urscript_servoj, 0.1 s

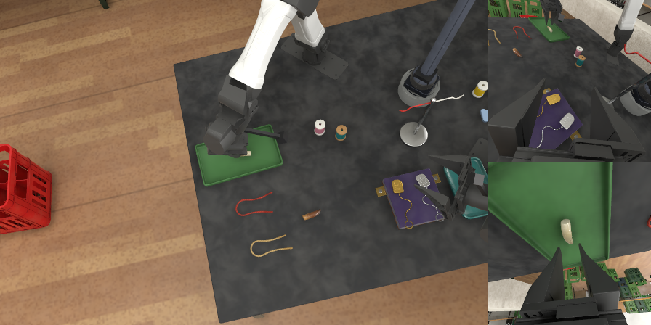R joints 5 18 102 44 106 48, 440 -284 36, 27 -26 -93, 71 71 1, 29. L joints -3 -19 152 36 21 107, 256 137 140, 12 -93 -36, -98 -16 8, 75. Camera 719 114 1128, -22 -31 -93, -62 78 -11
servoj([0.0848, 0.3197, 1.7872, 0.7716, 1.8549, 0.8314]) # right
rq_move(156) # right
servoj([-0.0580, -0.3276, 2.6446, 0.6323, 0.3745, 1.8595]) # left
rq_move(0) # left

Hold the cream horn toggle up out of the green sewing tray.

servoj([0.0845, 0.3330, 1.8109, 0.7321, 1.8549, 0.8314]) # right
